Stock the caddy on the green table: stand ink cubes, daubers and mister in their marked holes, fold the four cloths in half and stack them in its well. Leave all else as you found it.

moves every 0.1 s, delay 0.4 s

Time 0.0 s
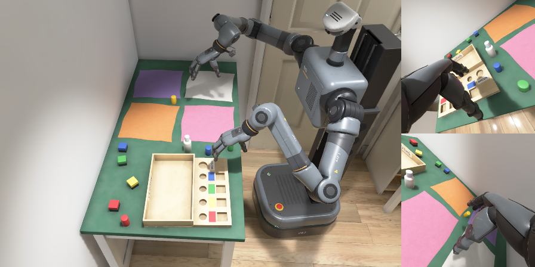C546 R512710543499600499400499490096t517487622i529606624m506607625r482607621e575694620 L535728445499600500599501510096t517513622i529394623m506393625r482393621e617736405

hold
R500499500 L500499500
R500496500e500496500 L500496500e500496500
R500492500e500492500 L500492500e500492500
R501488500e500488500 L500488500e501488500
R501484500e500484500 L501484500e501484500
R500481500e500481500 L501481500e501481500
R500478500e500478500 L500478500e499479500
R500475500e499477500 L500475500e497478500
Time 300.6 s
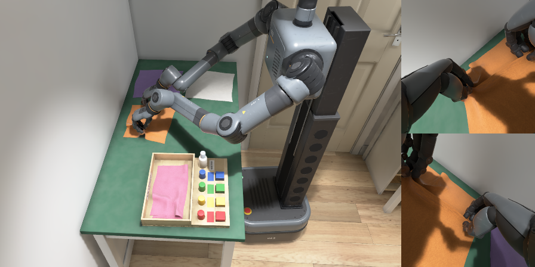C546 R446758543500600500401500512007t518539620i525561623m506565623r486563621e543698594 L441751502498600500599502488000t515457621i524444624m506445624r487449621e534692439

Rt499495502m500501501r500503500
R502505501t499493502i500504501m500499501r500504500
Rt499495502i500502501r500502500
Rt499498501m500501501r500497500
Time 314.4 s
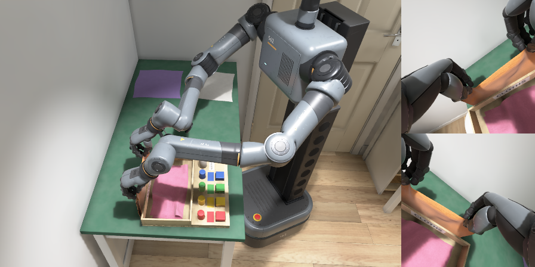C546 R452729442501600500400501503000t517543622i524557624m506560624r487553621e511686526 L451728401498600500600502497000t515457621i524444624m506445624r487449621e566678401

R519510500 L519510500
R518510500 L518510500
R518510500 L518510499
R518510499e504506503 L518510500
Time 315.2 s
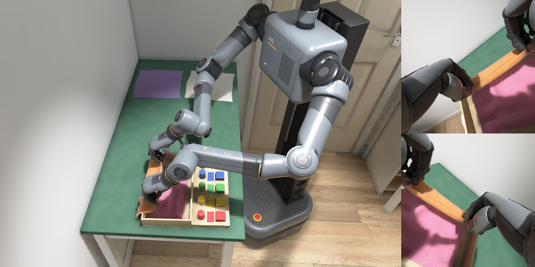C546 R468737442500600500400500503000t517543622i524557624m506560624r487553621e517694529 L467737401498600500600502498000t515457621i524444624m506445624r487449621e582684393

R516513499 L515513500
R516513499 L515514500
R514514500 L515514500
R513514500 L513513500
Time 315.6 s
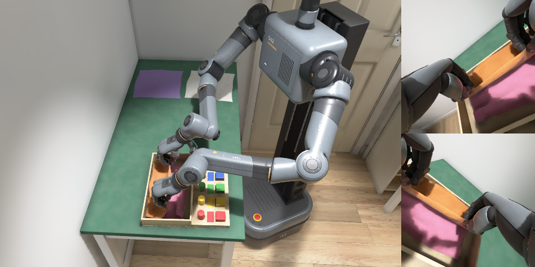C546 R476742442500600500400500503000t517543622i524557624m506560624r487553621e519697530 L475741401498600500600502498000t515457621i524445624m506445624r487449621e590686391

R511512500 L511512500
R509510500 L509511500
R506507500 L506507500
R504505500 L505505500
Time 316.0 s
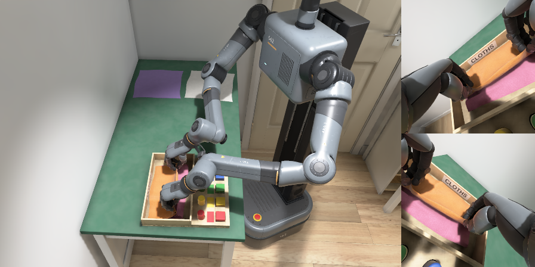C546 R483748441500600500400500502000t517543622i524557624m506560624r487553621e522700531 L481747401498600500600502498000t515457621i524445624m506445624r487449621e596688391

R502503500
L501501500
hold
hold
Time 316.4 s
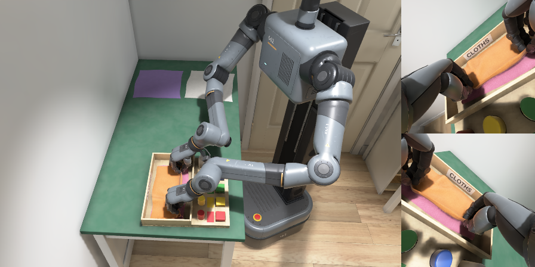C546 R487753441500600500400500502000t517543622i524557624m506560624r487553621e524702531 L485752400498600500600502498000t515457621i524445624m506445624r487449621e599689391

hold
hold
R500500501 L499500501
hold
R500500501
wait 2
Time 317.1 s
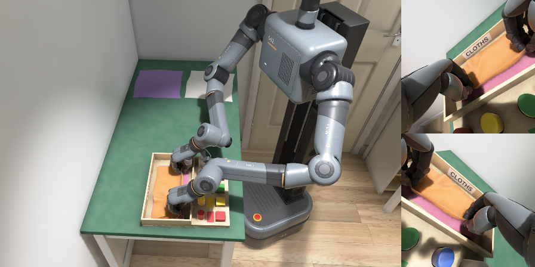C546 R487754441500600500400500502000t517543622i524557624m506560624r487553621e524702531 L486753400498600500600502498000t515457621i524445624m506445624r487449621e600690391

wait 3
R500499500t504525487i499483492m500491496 L500499501t505476488i499517493m500508496
Rt502513494i499489496m500493498r500502500 Lt504487495i499510496m500504498r500497500
Rt500497500i500499499m500498500r500505500 L500499500t502503501i500499500m500498500r499493500
R500499501t500492502i500502501m500499501r499506500 Lt502508502i500496500m500496500r499492500
Rt500491502 L500499500t502509503m500496501
Ri500502501m500501500r500502500 Lt501507502i500497501m500498501
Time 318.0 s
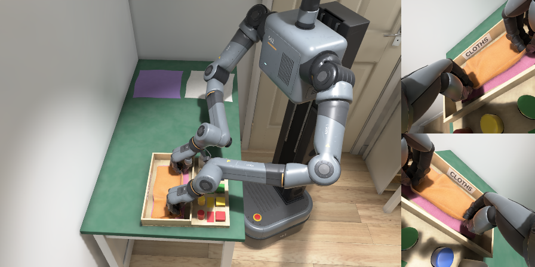C546 R487754441500600500400500502000t517543622i524557624m506560624r487553621e524702531 L486753401498600500600502498000t515457621i524445624m506445624r487449621e599690391

R500499500t500495501i500503500m500503500r500503500 L500499500t500505501i500497501m500497501r500497500
R500498499t500498500r500502500 L500498500m500498500
R500497499t500497500i500504500m500504500r500504500 L500497500t500504500i500496500m500496500r500496500
R500497500 L500497500
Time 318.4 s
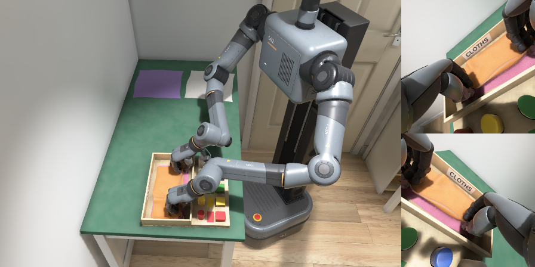C546 R487753442501600500400500502007t517535623i525559625m506559625r486559621e524702531 L486752401498600500600502498007t517465624i525441624m506441624r486441621e599690391

R500494501t500497500i500503500m500503500r500503500 L500494500t500503500i500497500m500497500r500497500
R500488501m500502500 L500488500
R500484500t500497500i500503500m500503500r500503500e495496501 L500484500t500502500i500497500m500497500r500497500
R500483500e494495500 L500483500i500498500m500498500
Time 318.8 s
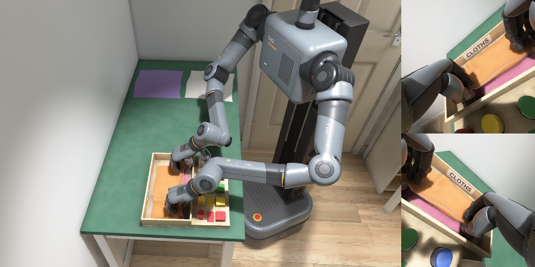C546 R487752441501600500400501502014t517531624i525562625m506562625r486562621e524702531 L486752401498600500600502498015t517469624i525438625m506438625r486438621e599689391

R498484501t500496500i500503500m500503500r500503500 L499484499t500504500i500497500m500497500r500496500
R497484501 L497484499
R497485501t500497500i500503500m500503500r500503500 L497485499t500504500i500497500m500497500r500497500
R498487501 L498487500
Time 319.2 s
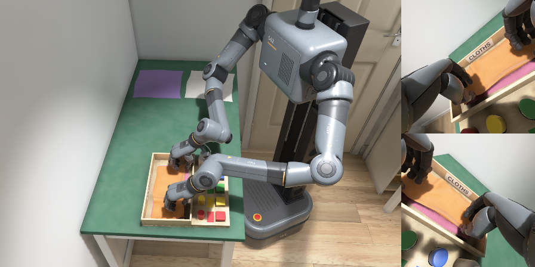C546 R487747441501600500400501502020t517529624i525565625m506565625r486566621e523701531 L486746401498600500600502498020t517471624i525435625m506435625r486435621e600688389

R499491501t500498500m500502500r500502500 L498490500i500498500m500498500r500498500
R499493501 L499493500
R499495500 L500496500
L500498500
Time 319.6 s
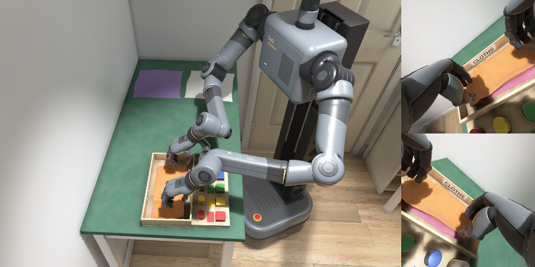C546 R486741442501600500400501502027t517525624i525569625m506569625r485569621e521700532 L485740400498600500600502498027t517475624i525432625m506432625r485431621e599685388

hold
hold
B500500499
B498500495
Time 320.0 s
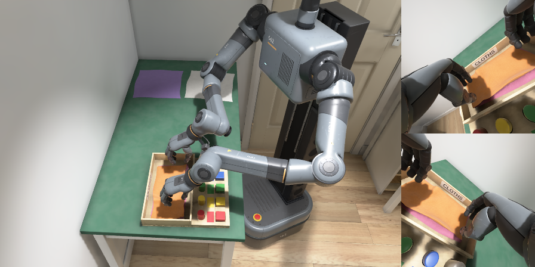C546 R485738442501600500400501503029t517524624i526569625m506570625r485570621e520699532 L484737400498600500600502498029t517476624i526430625m506430625r485430621e599684387

B496500487
B493500476
R500499502 L500499502 B490500467
B486501458
R500500502499501500500 L499499502 B484501451
L500499501500501500500 B482501444
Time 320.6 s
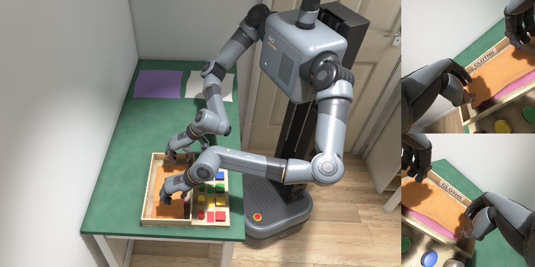C546 R485738444501600500400501504029t517524624i526569625m506570625r485570621e522699533 L483737402498600500600502496029t517476624i526430625m506430625r485429621e598684388

R501500501500500500500 B480501439
L500500501 B478501433
B476502427
R501499501 B475502423
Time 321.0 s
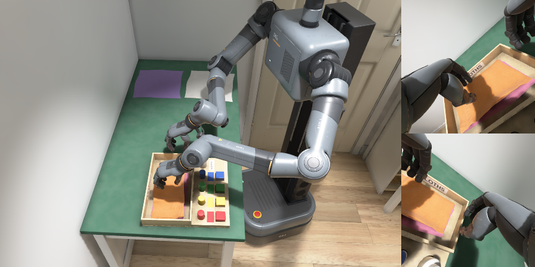C546 R483738462501600500401501517029t517524624i526569625m506570625r485570621e530699546 L476737420498600501599502484029t517476624i526430625m506430625r485429621e588684392

B474502421
B473502420
B473502419
B474502419
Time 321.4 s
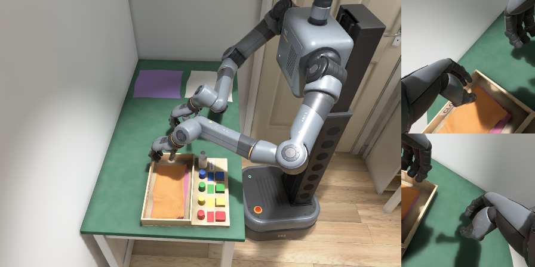C546 R486738490501600500407501536029t517524624i526569625m506570625r485570621e549699563 L470737451499600501593502464029t517476624i526430625m506430625r485429621e574684401

B474502422
B475502425
B477502429
B478502433
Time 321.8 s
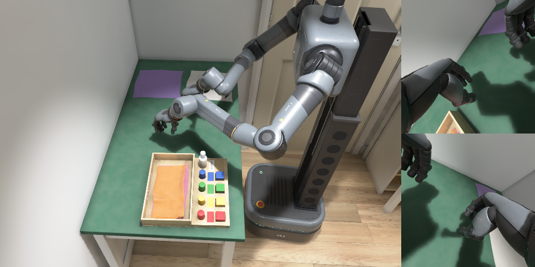C546 R495738520501600500416501555029t517524624i526569625m506570625r485570621e575699580 L471737485499600501583502445029t517476624i526430625m506430625r485429621e561684416

B480502439
B481501446
L500500499 B484501454
R499500499 B487501461
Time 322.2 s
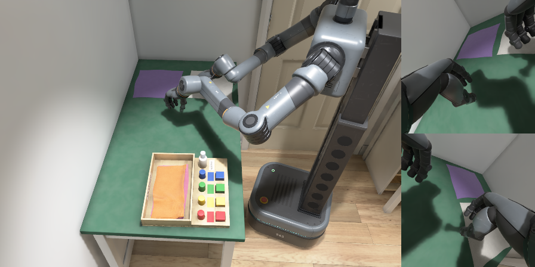C546 R514738553500600499434501575029t517524624i526569625m506570625r485570621e603699589 L482737526499600501566502425029t517476624i526430625m506430625r485429621e551684433

L499500499 B490501468
B493501477
R499500499 L499500499 B496501487
L499500498
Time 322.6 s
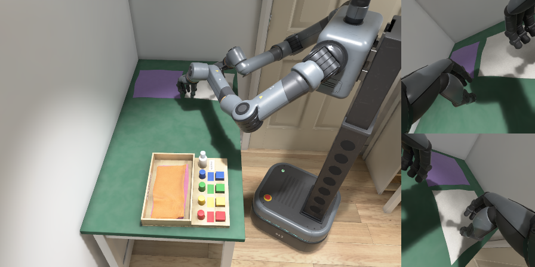C546 R530738571500600499447501585029t517524624i526569625m506570625r485570621e624699591 L495737549499600501553502415029t517476624i526430625m506430625r485429621e547684446

hold
hold
hold
hold
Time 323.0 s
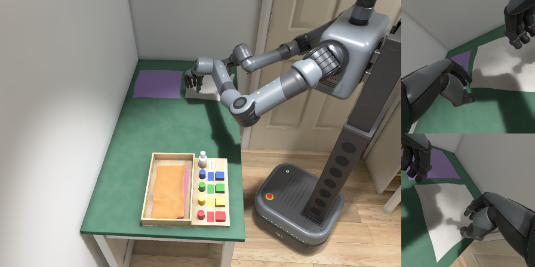C546 R538738578500600499454501589029t517524624i526569625m506570625r485570621e633699591 L501737558499600502546502411029t517476624i526430625m506430625r485429621e546684452

hold
hold
R499500503500498500500 L501500500500499500500 B500500500
R498501507500496500500i500501500m500501500r500501500 L501500501500497500500i500499500
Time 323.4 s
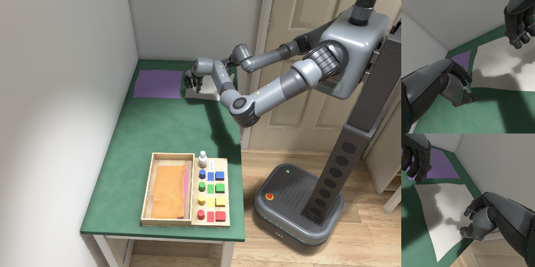C546 R538738577500600499454501589029t517524624i526569625m506570625r485570621e633699591 L501737558500600502546502411029t517476624i526430625m506430625r485429621e546684452

R498501512500493500500 L502501502500495500500
R497502515500491500500t500499500i500502500 L503501503500494500500t500501500m500499500
R496502519500489500500 L504501504500492500500
R496502522500487500500t500498500m500501500r500501500 L504502504500490500500t500502500i500499500m500499500r500499500
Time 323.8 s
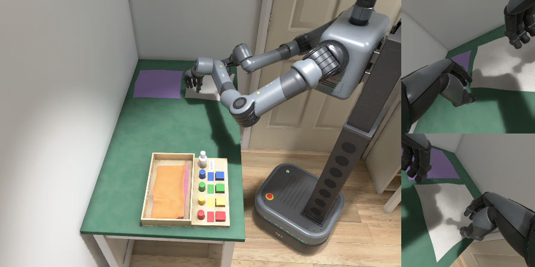C546 R538738578500600499453501588029t517524624i526569625m506570625r485570621e633699591 L501737558499600502547502412029t517476624i526430625m506430625r485429621e546684452

R495502522500486501500t500499500 L505502505500488500500m500499500
R495502520500488501500t500499500m500501500r500501500 L507502506499487500500m500499500r500498500
R496503518500489500500 L508503506499486501500i500499500
R495504518500488500500t500498500i500501500m500501500r500501500 L508504507500484501500t500501500i500499500m500499500
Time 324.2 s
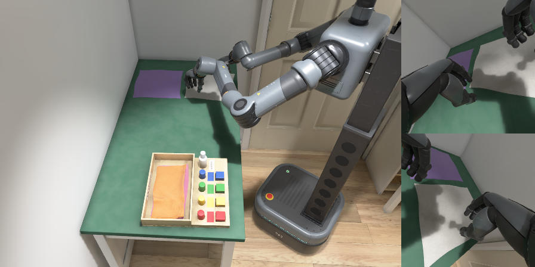C546 R536739584501600499442501581031t517523624i526571625m506571625r485571621e636698596 L502737559500600502555502416031t517477624i526429625m506429625r485429621e547686453

R493505520500487500500 L509505509500484500500m500499500
R492506522500486500500i500502500m500501500r500502500 L509506510499485500500t500502500i500499500m500499500r500499500
R492507523500485501500t500499500m500501500 L509507510499486500500i500499500m500499500
R491507523500485501500t500499500i500502500m500502500e501489511 L510507510500487500500m500499500
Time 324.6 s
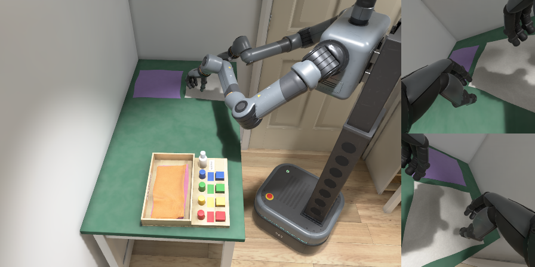C546 R534740593501600500427501569033t517522624i526572625m506572625r485572621e640696602 L504738561499600501570501429033t517478624i526428625m506428625r485428621e549691456

R491506520500486501500 L510506510500487501500t500501500i500498500m500498500r500499500
R492506517500486500500t500499500 L510508509500485501500
R492509515500486500500 L511510510500484500500
R490511515500487500500 L512512510500484500500
